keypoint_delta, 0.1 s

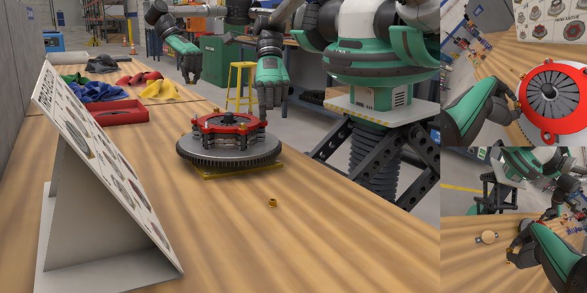R -91 181 1159, 0 100 -1, 88 -1 -47, 1, tips 16 36 124, 16 58 126, 6 46 62, -10 43 56, -22 42 51. L 100 222 880, -1 100 1, 5 -1 100, 8, tips 15 -30 124, 15 -63 125, 7 -44 74, -10 -41 66, -22 -39 60. Base. Camera 342, 0 32 95, 100 1 0

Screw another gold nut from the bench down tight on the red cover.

R500500500504500497496500501t501514495i502485494m500500500r500500500l500500500 L500500501496501493509500504t500500500i500501500m500500499r500500500l500500500 B500500500
